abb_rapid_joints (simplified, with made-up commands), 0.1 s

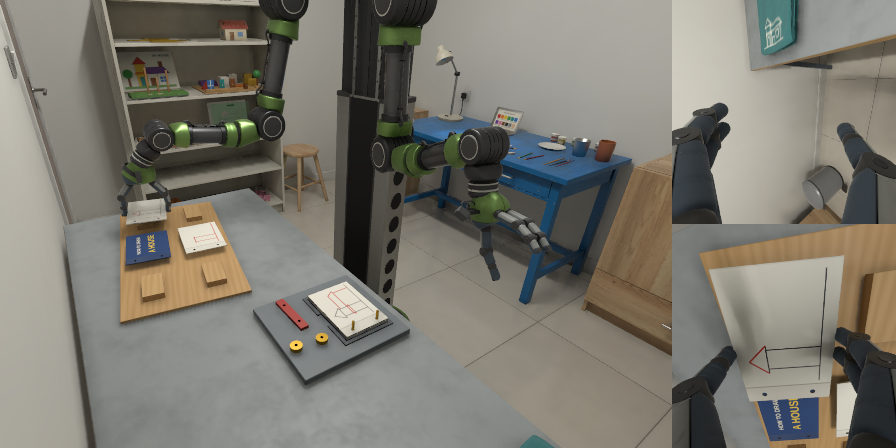R joints 11 7 91 -10 -58 -165, 563 -333 66, 0 0 -100, -91 41 0, 106, tips 0 -62 146, 12 61 147, -12 61 147. L joints 67 -4 119 0 -101 -1, 269 663 199, 33 75 -58, -24 -53 -82, 120, tips 0 69 146, 12 -68 147, -12 -68 147. Torso joints 689. Base. Camera 995 855 611, -66 -60 -46, -68 73 2
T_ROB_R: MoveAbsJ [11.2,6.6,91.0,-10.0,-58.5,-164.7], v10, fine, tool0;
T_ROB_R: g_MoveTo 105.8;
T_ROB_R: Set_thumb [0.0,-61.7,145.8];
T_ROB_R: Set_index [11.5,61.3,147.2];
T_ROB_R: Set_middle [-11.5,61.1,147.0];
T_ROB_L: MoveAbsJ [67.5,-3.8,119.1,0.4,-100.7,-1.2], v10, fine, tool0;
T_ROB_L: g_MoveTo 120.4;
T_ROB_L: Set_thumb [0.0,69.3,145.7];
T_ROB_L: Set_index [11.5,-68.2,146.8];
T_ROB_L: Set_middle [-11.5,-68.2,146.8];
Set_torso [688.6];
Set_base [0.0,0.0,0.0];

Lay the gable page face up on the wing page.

T_ROB_R: MoveAbsJ [3.1,2.8,97.4,-14.5,-62.6,-157.8], v400, fine, tool0;
T_ROB_R: g_MoveTo 90.8;
T_ROB_R: Set_thumb [0.0,-54.2,147.0];
T_ROB_R: Set_index [11.5,55.4,147.5];
T_ROB_R: Set_middle [-11.5,54.2,148.0];
T_ROB_L: Set_thumb [0.0,69.4,145.6];
T_ROB_L: Set_index [11.5,-68.3,146.8];
T_ROB_L: Set_middle [-11.5,-68.3,146.8];
Set_base [0.0,0.1,0.0];
